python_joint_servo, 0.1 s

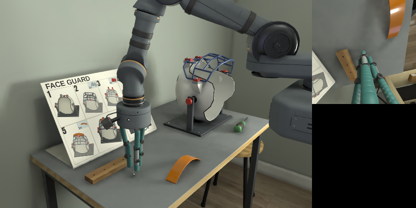R joints -24 -8 55 108 -6 19 89, 503 256 37, 0 0 -100, -87 -49 0, 21. Torso joints 754. Camera -15 760 472, 62 -72 -31, -76 -65 0
arm.servo_j([-0.425, -0.146, 0.964, 1.892, -0.097, 0.328, 1.562])
arm.gripper.move(0.021)
torso.move(0.754)

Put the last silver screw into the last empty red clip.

arm.servo_j([-0.429, -0.143, 0.985, 1.889, -0.093, 0.307, 1.586])
